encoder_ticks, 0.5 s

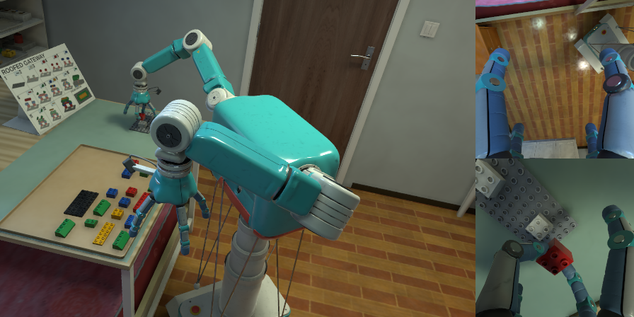R joints 43 118 -86 88 124 -54 -83, 222 -718 840, -1 0 -100, 61 79 -1, 25, tips 0 -19 122, 75 0 121, 0 20 122, -75 0 122. L joints 122 72 -86 84 -60 108 -49, 451 314 1180, 0 0 -100, 1 -100 0, 126, tips 0 73 123, 73 0 123, 0 -73 123, -73 0 123. Torso joints 377. Base. Camera 648 817 1702, -45 -70 -55, -88 46 14
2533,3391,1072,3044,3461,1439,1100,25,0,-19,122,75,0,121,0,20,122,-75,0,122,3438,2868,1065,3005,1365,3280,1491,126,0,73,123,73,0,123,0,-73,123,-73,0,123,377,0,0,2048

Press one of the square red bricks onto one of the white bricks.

2511,3345,1029,2961,3513,1469,1019,11,0,3,109,76,0,122,0,-11,102,-75,0,122,3438,2868,1065,3005,1365,3280,1491,126,0,73,123,73,0,123,0,-73,123,-73,0,123,377,0,0,2048
